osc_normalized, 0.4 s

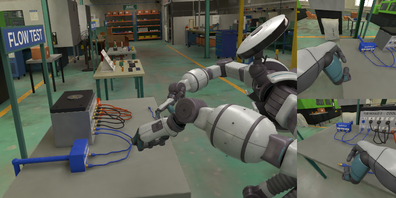R 616 -166 62, -25 50 -83, 90 43 -1, 10, tips 24 37 133, 26 80 135, 9 54 93. L 599 400 206, 23 -52 -83, -91 -41 1, 9, tips 24 -38 133, 26 -79 135, 9 -54 93. Base. Camera 388 1325 667, 21 -94 -28, -98 -20 -5

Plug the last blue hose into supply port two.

[0.034, 0.043, -0.081, -0.004, -0.002, 0.027, 0.83, 0.000, 0.000, 0.000, 0.000, 0.000, 0.000, 0.000, 0.000, 0.000, 0.000, 0.000, 0.000, 0.000, 0.000, 0.000, 0.85, 0.000, 0.000, 0.000, 0.000, 0.000, 0.000, 0.000, 0.000, 0.000, 0.000, 0.000, 0.000]
